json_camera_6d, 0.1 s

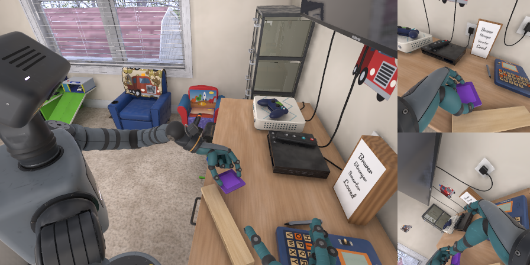R 148 171 346, -4 -58 81, 100 -10 -2, 96, tips 15 -12 123, 21 106 124, 4 106 125, -13 107 122, -28 104 102. L 95 140 621, 36 92 -11, -88 30 -36, 36, tips 15 -12 125, 15 -82 126, 6 -45 63, -10 -42 56, -22 -42 51. Camera 548, -2 -81 -58
{"right": {"position": [0.148, 0.171, 0.346], "rotation": [-0.090, -0.809, -0.581, 0.995, -0.096, -0.021], "gripper": 0.096, "thumb": [0.015, -0.012, 0.123], "index": [0.021, 0.106, 0.124], "middle": [0.004, 0.106, 0.125], "ring": [-0.013, 0.107, 0.122], "little": [-0.028, 0.104, 0.102]}, "left": {"position": [0.095, 0.140, 0.621], "rotation": [0.305, -0.227, -0.925, -0.880, 0.304, -0.365], "gripper": 0.036, "thumb": [0.015, -0.012, 0.125], "index": [0.015, -0.082, 0.126], "middle": [0.006, -0.045, 0.063], "ring": [-0.010, -0.042, 0.056], "little": [-0.022, -0.042, 0.051]}}

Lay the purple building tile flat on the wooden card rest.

{"right": {"position": [0.148, 0.171, 0.346], "rotation": [-0.092, -0.809, -0.581, 0.995, -0.097, -0.022], "gripper": 0.096, "thumb": [0.015, -0.012, 0.123], "index": [0.021, 0.106, 0.124], "middle": [0.004, 0.106, 0.125], "ring": [-0.013, 0.107, 0.122], "little": [-0.028, 0.104, 0.102]}, "left": {"position": [0.085, 0.170, 0.584], "rotation": [0.244, -0.218, -0.945, -0.921, 0.252, -0.296], "gripper": 0.021, "thumb": [0.016, -0.023, 0.124], "index": [0.016, -0.071, 0.125], "middle": [0.006, -0.045, 0.063], "ring": [-0.011, -0.042, 0.056], "little": [-0.022, -0.042, 0.051]}}
